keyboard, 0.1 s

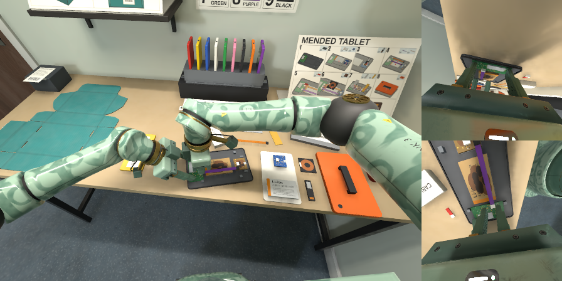R -30 489 287, 0 100 1, 14 1 -99, 19. L -68 513 297, 66 75 11, -15 0 99, 64. Base. Head -4 52. Camera 536, 0 78 62, 100 0 0

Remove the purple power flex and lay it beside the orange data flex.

R> f1 s1
